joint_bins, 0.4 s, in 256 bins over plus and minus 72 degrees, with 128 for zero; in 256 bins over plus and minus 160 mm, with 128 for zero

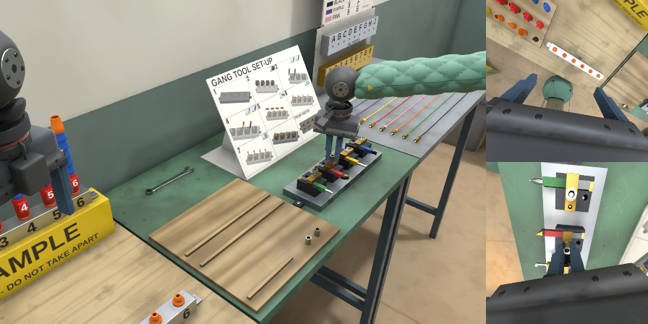R joints 49 102 -59 108 -86 79 -82, 523 -752 947, 0 0 -100, 100 0 0, 12. L joints 107 28 -88 98 -74 98 -109, 743 6 1207, 0 0 -100, 0 -100 0, 110. Torso joints 642. Camera 350 268 1559, 33 -78 -53, -92 -40 0

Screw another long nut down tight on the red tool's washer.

127 128 129 128 128 127 213 0 128 128 128 128 128 128 128 255 128
